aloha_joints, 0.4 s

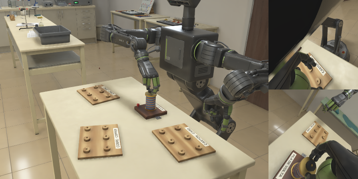R joints 96 15 -90 116 89 -52 12, 303 115 121, 0 0 -100, -1 100 0, 36, tips 15 21 124, 24 72 125, 6 73 125, -10 41 64, -22 39 57. L joints 99 95 -90 85 123 -115 -110, 266 518 136, 0 0 -100, 35 94 0, 55, tips 15 -12 124, 24 -81 125, 7 -82 126, -9 -40 66, -21 -39 59. Torso joints 409. Base. Camera 907 1089 605, -43 -81 -39, -89 46 0
[1.726, 1.654, -1.564, 1.477, 2.154, -2.014, -1.917, 0.57, 0.015, -0.012, 0.124, 0.024, -0.081, 0.125, 0.007, -0.082, 0.126, -0.009, -0.040, 0.066, -0.021, -0.039, 0.059, 1.684, 0.266, -1.578, 2.017, 1.546, -0.911, 0.215, 0.38, 0.015, 0.021, 0.124, 0.024, 0.072, 0.125, 0.006, 0.073, 0.125, -0.010, 0.041, 0.064, -0.022, 0.039, 0.057, 0.409, 0.000, 0.000, 0.000]

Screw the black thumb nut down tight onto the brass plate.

[1.722, 1.656, -1.569, 1.479, 2.153, -2.006, -1.923, 0.58, 0.015, -0.011, 0.124, 0.023, -0.081, 0.125, 0.007, -0.083, 0.126, -0.009, -0.040, 0.065, -0.022, -0.039, 0.060, 1.481, 0.136, -1.393, 1.697, 1.955, -1.280, -0.806, 0.25, 0.015, 0.028, 0.124, 0.023, 0.067, 0.125, 0.006, 0.065, 0.125, -0.010, 0.041, 0.065, -0.021, 0.039, 0.060, 0.412, 0.000, 0.000, 0.000]
